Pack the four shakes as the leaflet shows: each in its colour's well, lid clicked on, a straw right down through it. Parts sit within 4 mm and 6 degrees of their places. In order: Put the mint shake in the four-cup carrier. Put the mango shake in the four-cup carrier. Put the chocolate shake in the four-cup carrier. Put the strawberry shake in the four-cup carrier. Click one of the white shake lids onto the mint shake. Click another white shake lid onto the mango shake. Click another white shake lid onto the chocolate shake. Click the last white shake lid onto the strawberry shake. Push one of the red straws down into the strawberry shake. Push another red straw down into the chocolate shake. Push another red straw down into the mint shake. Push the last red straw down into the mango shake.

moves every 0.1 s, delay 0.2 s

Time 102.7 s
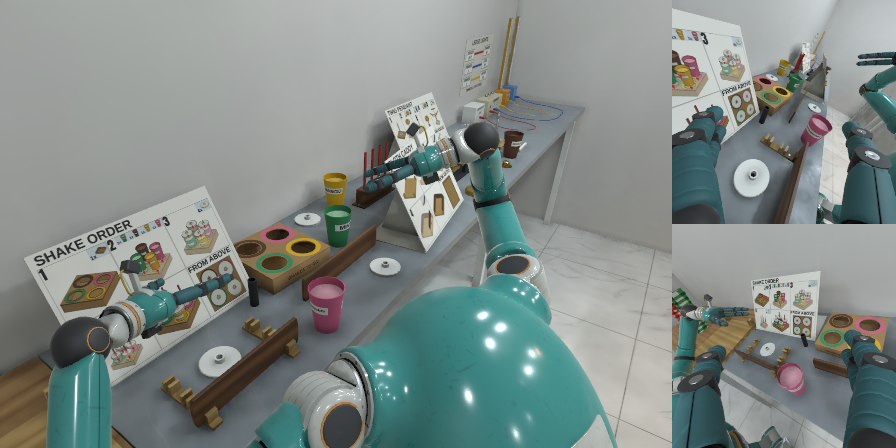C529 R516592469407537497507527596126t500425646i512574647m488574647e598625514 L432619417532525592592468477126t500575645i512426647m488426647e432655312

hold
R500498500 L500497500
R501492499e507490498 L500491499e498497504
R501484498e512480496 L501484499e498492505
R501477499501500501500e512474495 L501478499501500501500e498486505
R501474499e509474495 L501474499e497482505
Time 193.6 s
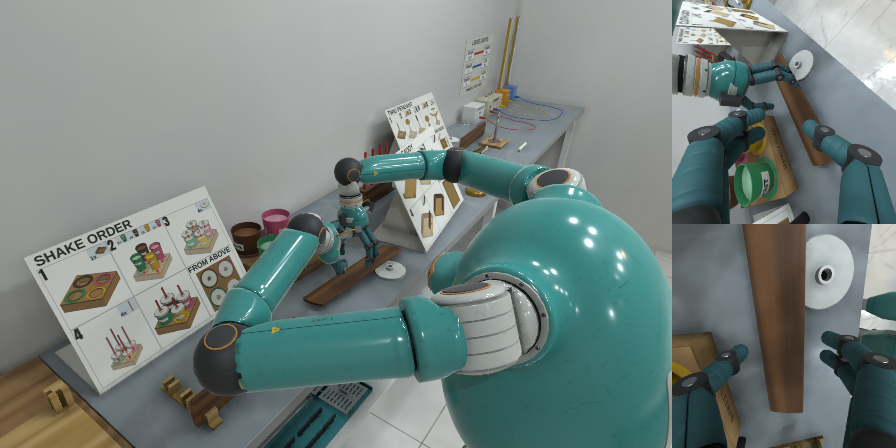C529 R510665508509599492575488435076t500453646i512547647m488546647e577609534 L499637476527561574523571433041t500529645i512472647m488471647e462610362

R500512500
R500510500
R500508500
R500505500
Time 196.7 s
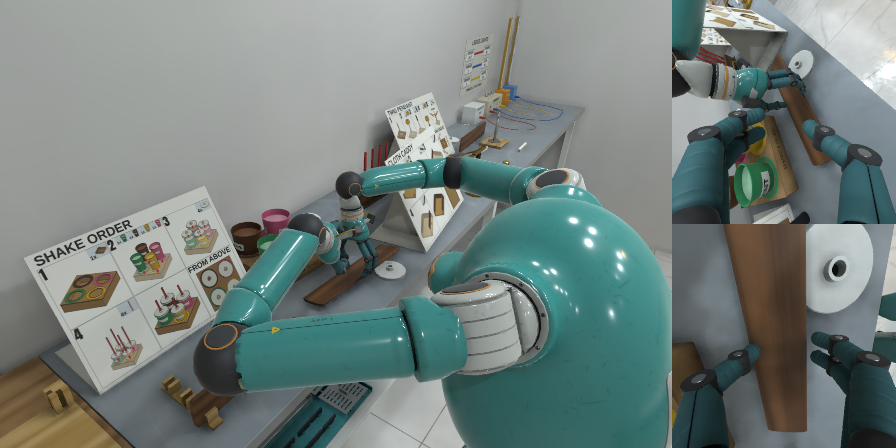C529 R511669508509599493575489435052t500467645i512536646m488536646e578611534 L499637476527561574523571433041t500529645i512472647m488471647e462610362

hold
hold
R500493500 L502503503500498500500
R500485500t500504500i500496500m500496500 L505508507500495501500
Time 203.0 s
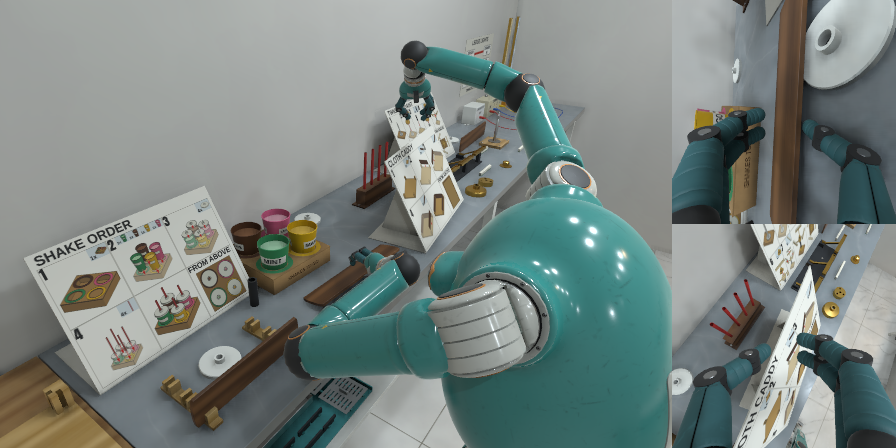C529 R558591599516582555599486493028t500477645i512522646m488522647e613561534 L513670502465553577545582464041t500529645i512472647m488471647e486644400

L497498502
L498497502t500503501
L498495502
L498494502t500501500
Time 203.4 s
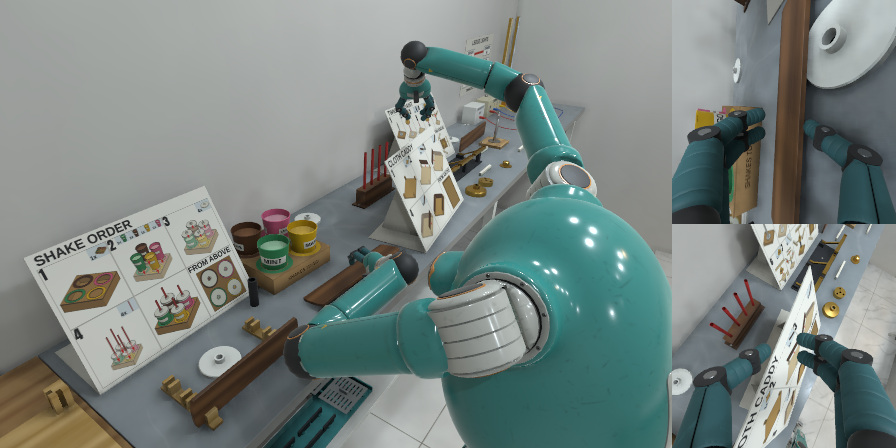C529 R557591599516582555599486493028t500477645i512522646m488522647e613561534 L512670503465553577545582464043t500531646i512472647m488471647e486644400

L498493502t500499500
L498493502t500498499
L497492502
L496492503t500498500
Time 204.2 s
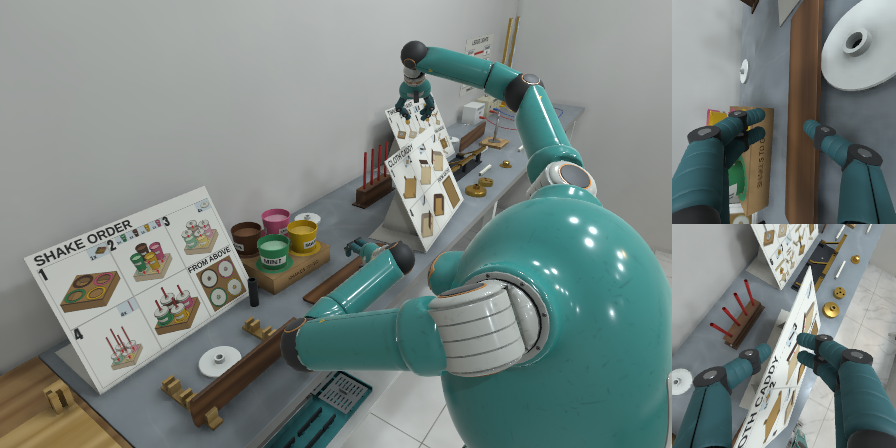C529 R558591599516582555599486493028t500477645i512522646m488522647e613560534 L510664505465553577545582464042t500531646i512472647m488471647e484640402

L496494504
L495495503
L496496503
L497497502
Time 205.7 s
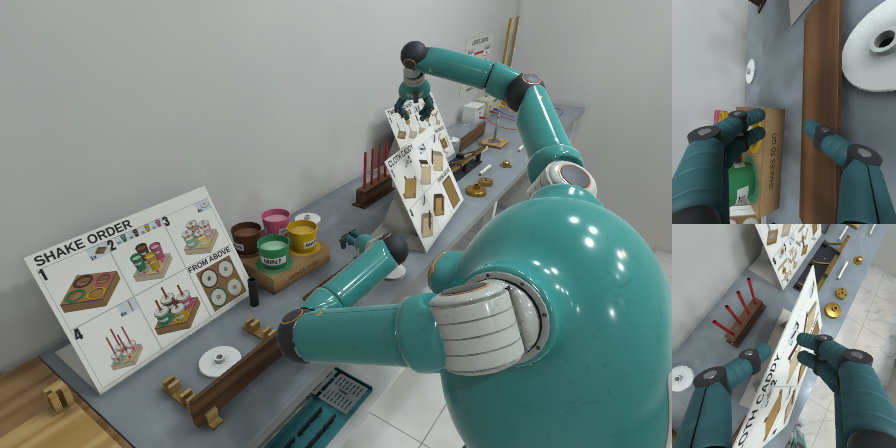C529 R556591597513582555599487497028t500477645i512522646m488522647e615561534 L507660507465553577545582464042t500530645i512472647m488471647e483637403

R476500471500482503500
R474500470500482504500
R474501469500482503500
R474501469500482503500
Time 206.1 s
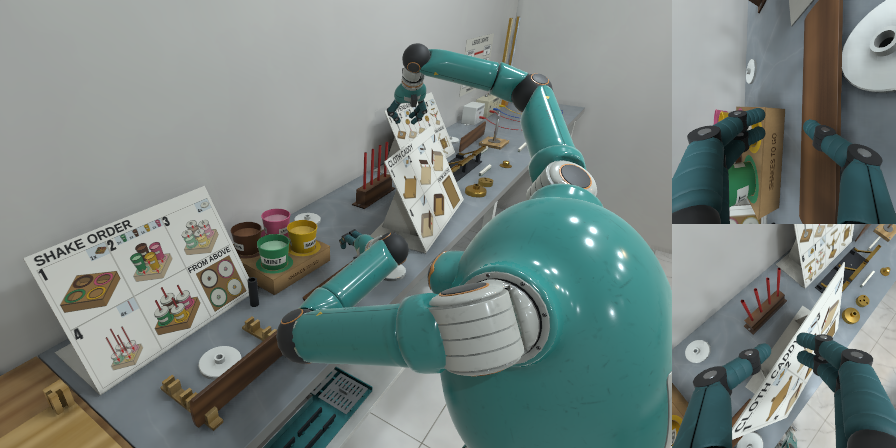C529 R546591585496582557597490521028t500477645i512522646m488522647e619561534 L507660507465553577545582464042t500530645i512472647m488471647e483637403

R474500470501482503500
R474500470501481504500
R474501470500481504500e502497498
R474500470500481503500
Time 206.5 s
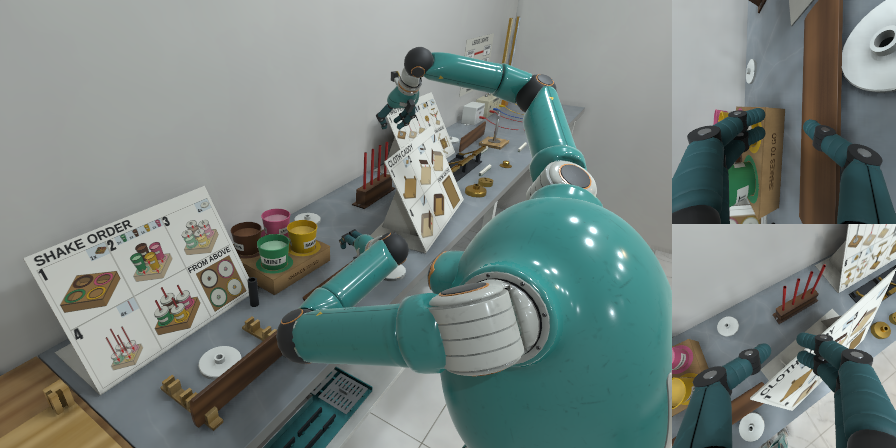C529 R534591572477580555589494546028t500477645i512522646m488522647e621561534 L507660507465553577545582464042t500530645i512472647m488471647e483637403

R474500470500481503500
R474500470500482503500
R474501471501482503500
R473500470501482504500
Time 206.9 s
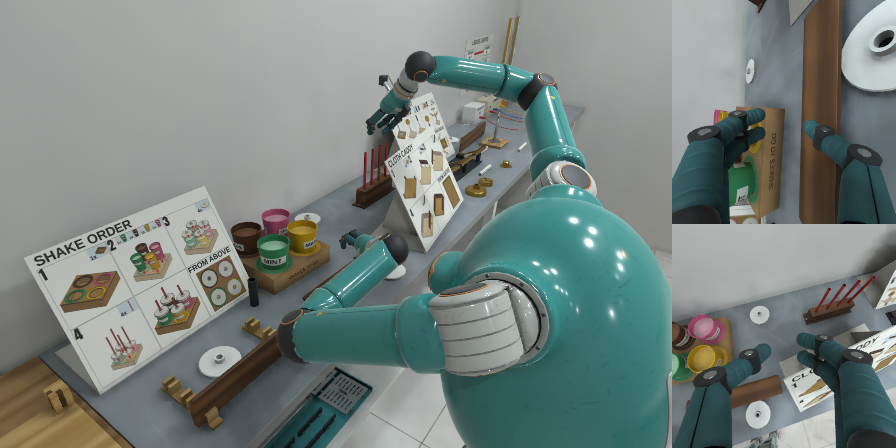C529 R523591558459579546572497569028t500477645i512522646m488522647e620560534 L507660507465553577545582464042t500530645i512472647m488471647e483638403

R474500470500482504500
R477500474500483503500
R480500478500485502500
R486500485500490502500
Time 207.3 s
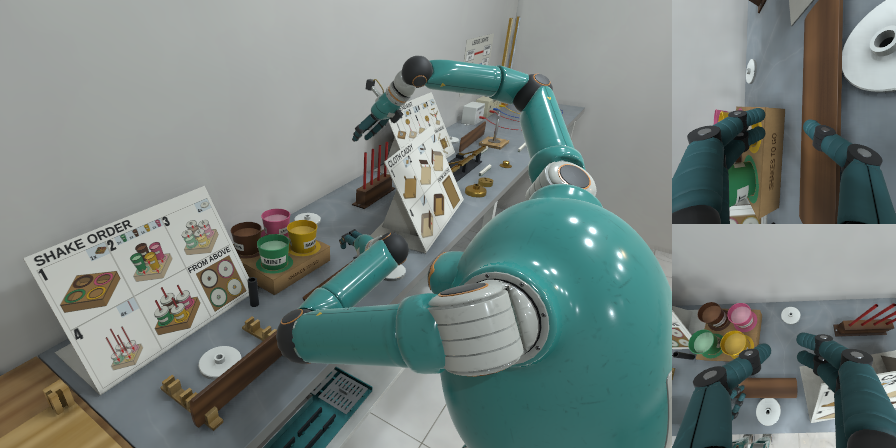C529 R511591545444576534552499585028t500477645i512522646m488522647e617561534 L507660507465553577545582464042t500530645i512472647m488471647e483638403

R491501491500494502500e497498499
R496501495
hold
hold
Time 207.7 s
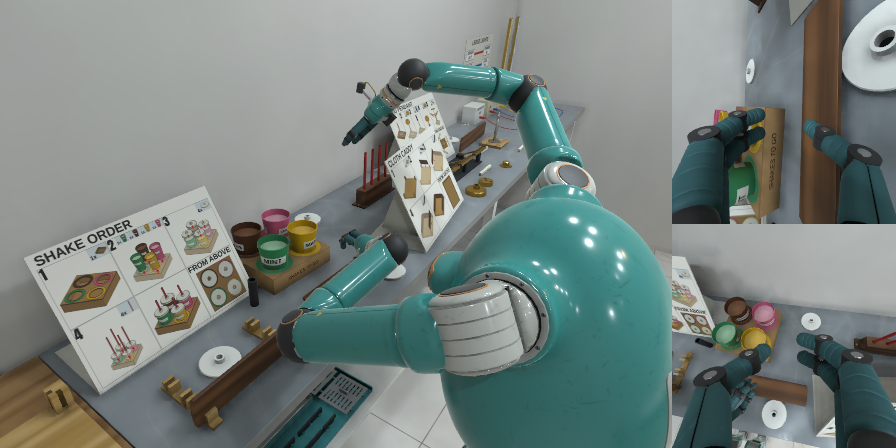C529 R506591539438574527540500592028t500477645i512522646m488522647e615560534 L507660507465553577545582464042t500530645i512472647m488471647e483637403

hold
hold
hold
Re499503502
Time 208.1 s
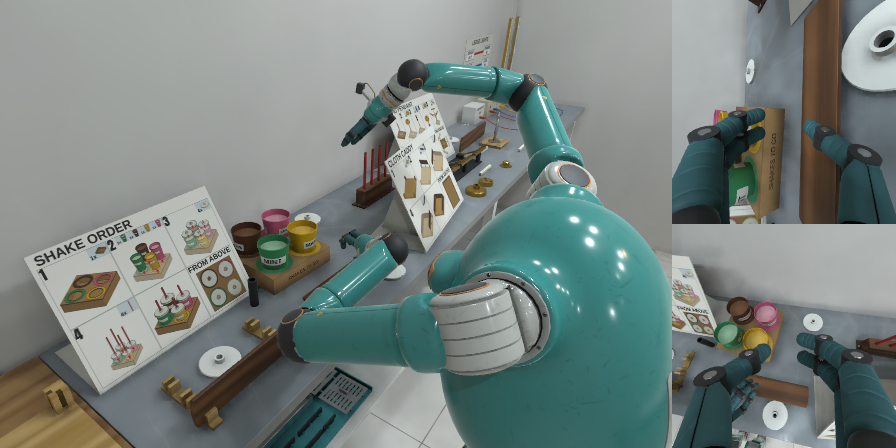C529 R506591539438574526540501592028t500477645i512522646m488522647e615561534 L507660507465553577545582464042t500530645i512472647m488471647e483637403

Re497510505
Re495516507 Le499503502
Re494518507 Le501501501
R500498500501500500500e495516506
Re492517506
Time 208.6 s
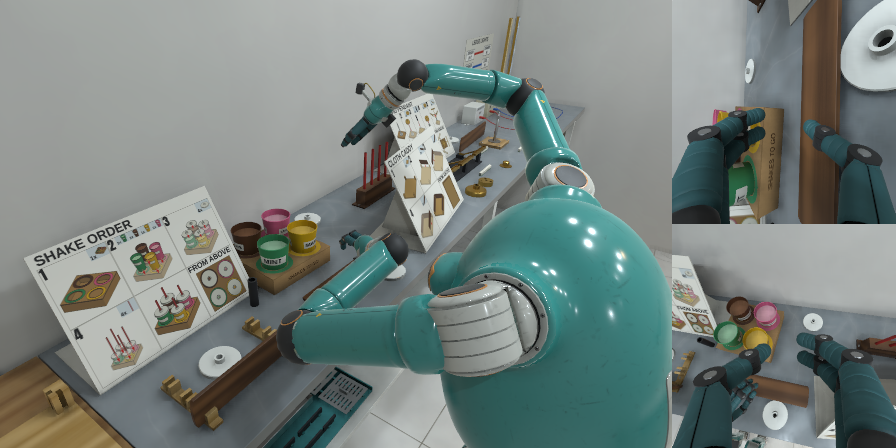C529 R506591539438574526540501592028t500477645i512522646m488522647e613566537 L507660507465553577545582464042t500530645i512472647m488471647e483638403

Re492521507
Re491523507
Re489520505
Re489522505
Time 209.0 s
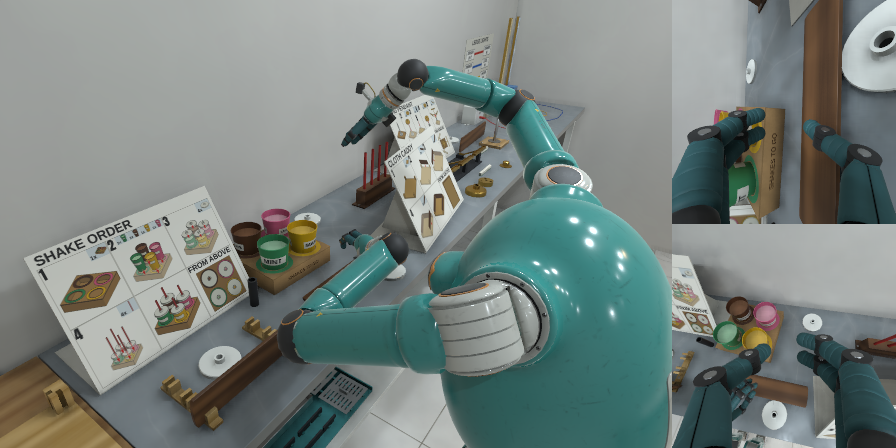C529 R506591539439574527540500592028t500477645i512522646m488522647e610575539 L507660507465553577545582464042t500530645i512472647m488471647e483638403

R500500499e487523504
Re485524503
Re484524502
R499502500e481526501
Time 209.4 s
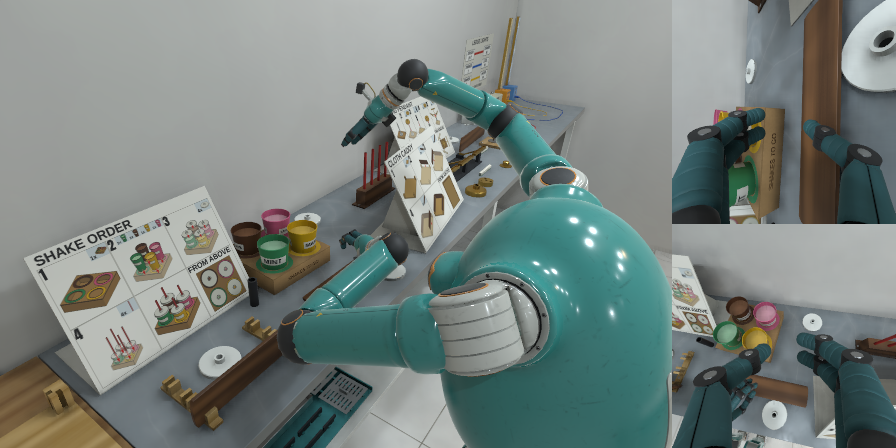C529 R506591539438574527540500592028t500477645i512522646m488522647e605584541 L507660507465553577545582464042t500530645i512472647m488471647e483637403

Re480526500
Re478525498
Re480523497
hold
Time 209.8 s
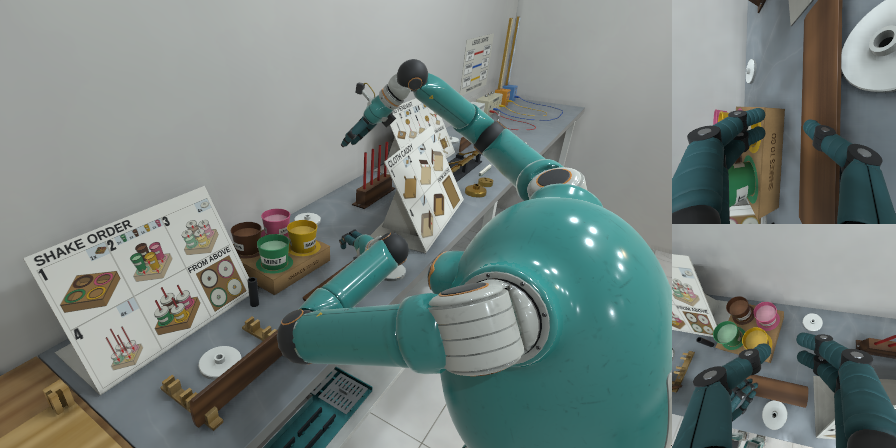C529 R506591539438574527540500592028t500477645i512522646m488522647e597596541 L507660507465553577545582464042t500530645i512472647m488471647e483638403

hold
hold
R503504498500497499500 L499502501499500499500t500498500i500502500m500502500
R506510496501494500500 L497503503498500497500t500495500i500505500m500505500
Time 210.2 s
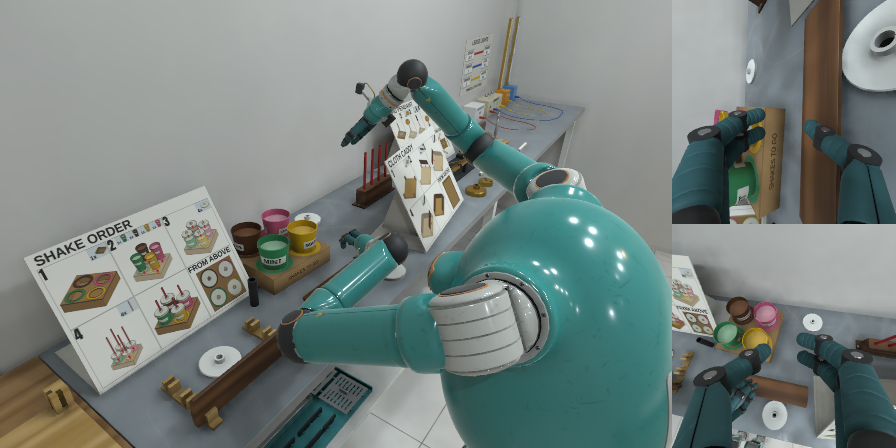C529 R506591539438574527540500592028t500477645i512522646m488522647e594599540 L507660507465553577545582464042t500530645i512472647m488471647e483638403

R511519494502490500500e518518502 L494505507495500494500
R515527491503486500500 L492507510493500491500t500499500i500501500m500501500
R517531490503484500500 L491508512492500489500t500494499i500504499m500504499
R519534489503482500500 L490510512492500488500t500498500i500501500m500502500e499491508
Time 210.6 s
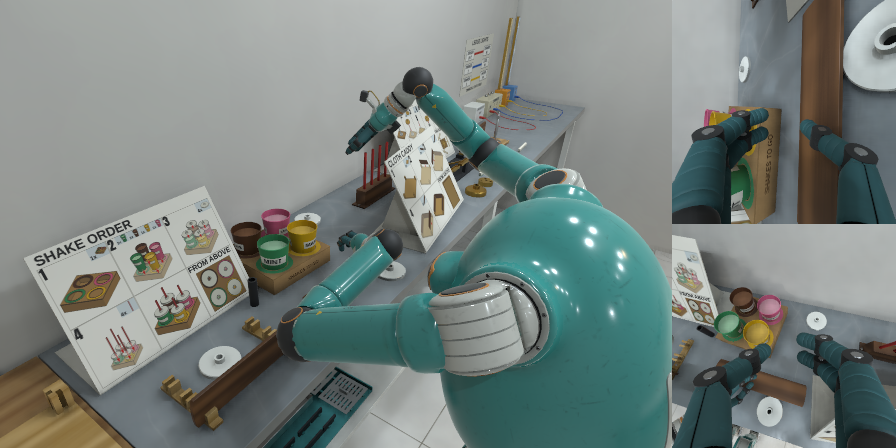C529 R510598536435573520527497596028t500477645i512522646m488522647e601605541 L505662510470561574551575459034t500526645i512476647m488475647e483636404

R519534489503481500500 L491508510493500490500t500493498i500505499m500505499e499491507
R519535489503482500500 L494505507495500493500t500501500i500500501m500500501e500494506
R519535488503482500500 L497503504497500495500
R519535488503482500500 L498502503498500497500
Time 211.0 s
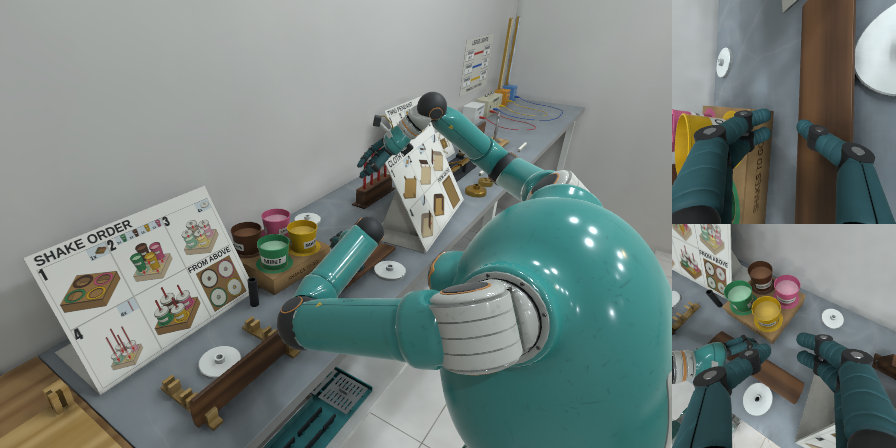C529 R518613531431573506501492600028t500477645i512522646m488522647e617616540 L501666514479571567562563452026t500521644i512479646m488479646e483633407

R519534489503482500500 L498501502t500501501m500499500
R519534489503481500500e526524488 L499500501499500499500
R519535489503481500500e523524487
R519535489503482500500e522521486 L500500501
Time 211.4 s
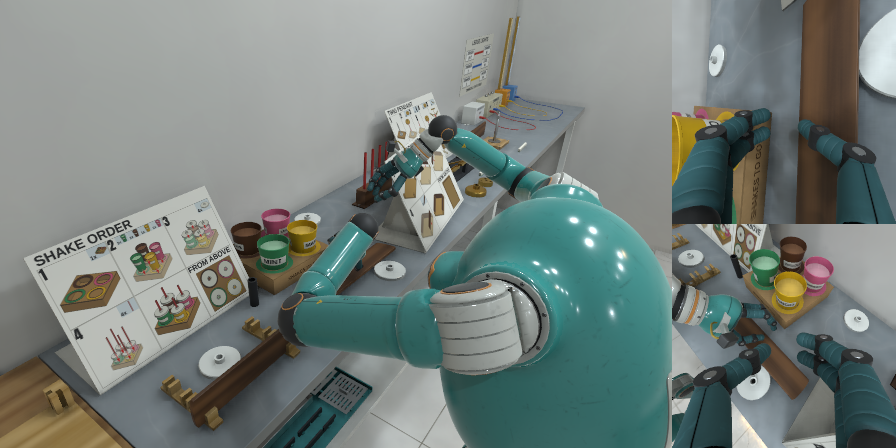C529 R527628526432572491474487596028t500477645i512522646m488522647e630626536 L501666515482574565564559451030t500524645i512477647m488477647e483632408

R519534489504482499500
R518534488504482500500 L500500500
R517533489503483500500
R517530490503484500500
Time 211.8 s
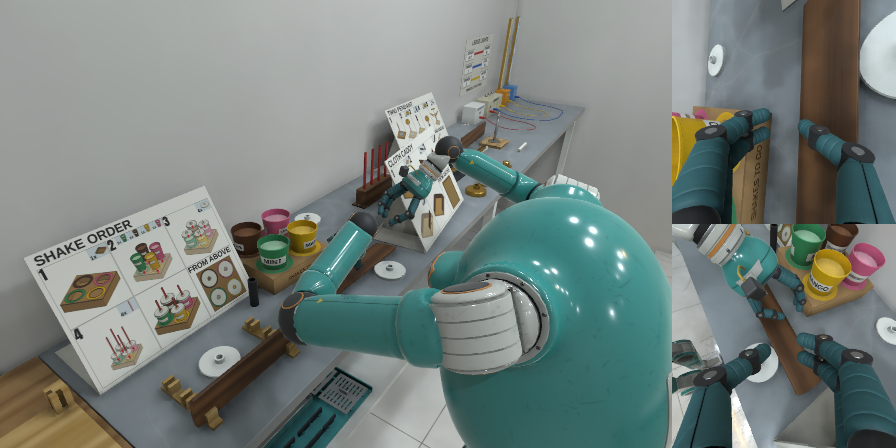C529 R535643521436573477449482584028t500477645i512522646m488522647e639634530 L501666515482574565564559451030t500524646i512477647m488477647e483632408

R513524492502487500500 L499500500
R509517494501491499500
R505511497501494499500
R504507498501496500500
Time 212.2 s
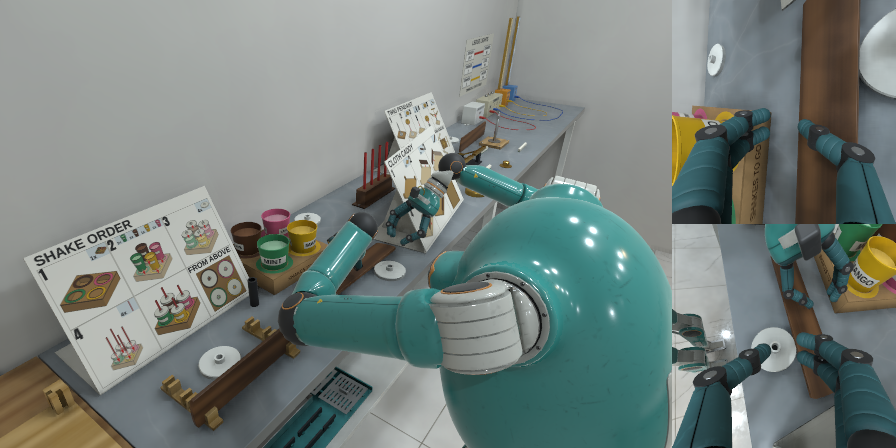C529 R541653517441574468434479573028t500477645i512522646m488522647e644638526 L501667515482574565564559451030t500524646i512477647m488477647e483632408

R503504498501498500500
R501502499
R500501500500499500500
R500501500
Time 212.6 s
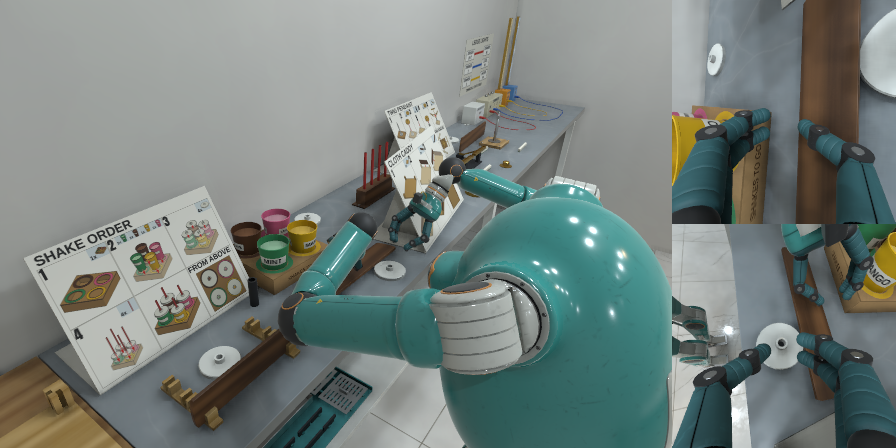C529 R542656516442574466432479570028t500477645i512522646m488522647e645638526 L501667515482574565564559451030t500524646i512477647m488477647e483632408

hold
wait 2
R498504499 L500502500
R495509498 L500503500
R491517496 L501505500
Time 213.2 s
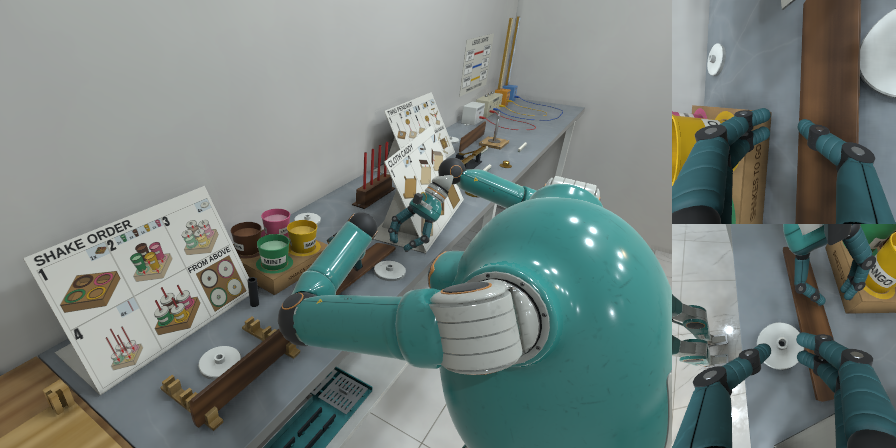C529 R542656516442574466431479569028t500477645i512522646m488522647e645639525 L501667515482574565564559451030t500524646i512477647m488477647e483632408

R489522495 L501506500500499499500
R489522495 L500507500
R491518496501500500500 L500505500
R494514497 L500503500
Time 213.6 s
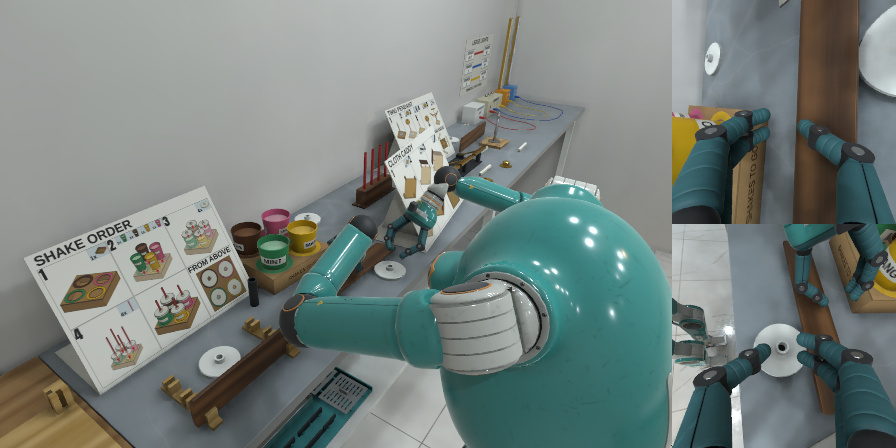C529 R538664514443574466431479569028t500477645i512522646m488522647e642643524 L501669515482574565565559451030t500524646i512477647m488477647e484634408

R496512498t500503500i500497500m500497499
R496510498i500498500e496508496
R496509499i500498500m500496499 Lt500503501
R498508499t500504500i500496500m500496500
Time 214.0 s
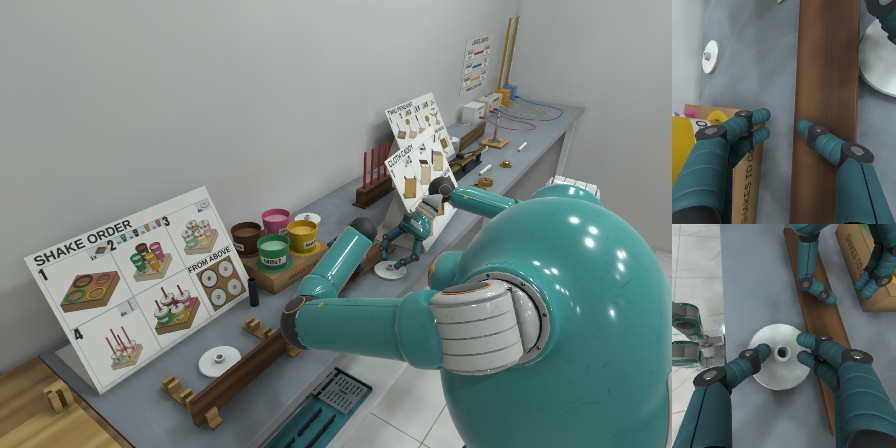C529 R535670513443575466431478569025t500478645i512521646m488521647e640646523 L501670515482574565565559451028t500522645i512477647m488477647e484634408

R500507500t500504500i500496500m500496500
R500508500i500496500m500496500 Lt500504501
R499508501t500503501i500496500m500501500
Rt500503501i500496500
